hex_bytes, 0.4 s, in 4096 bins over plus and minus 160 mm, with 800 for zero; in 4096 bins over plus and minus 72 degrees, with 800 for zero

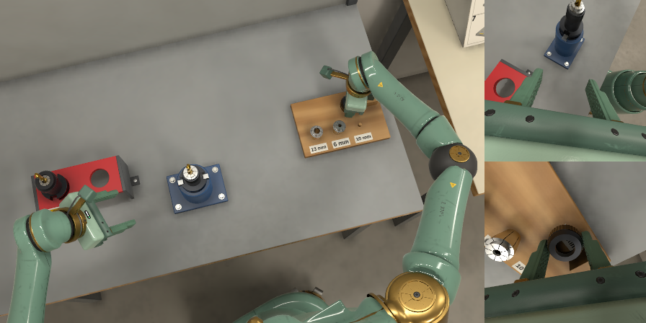R 267 1389 524, 1 100 1, 15 -1 99, 49. L -275 1197 211, 54 77 35, 53 1 -85, 66. Camera 2240, -1 97 26, 100 1 0

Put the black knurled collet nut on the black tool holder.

80E7F461A800800800A4B80080080080080080066D
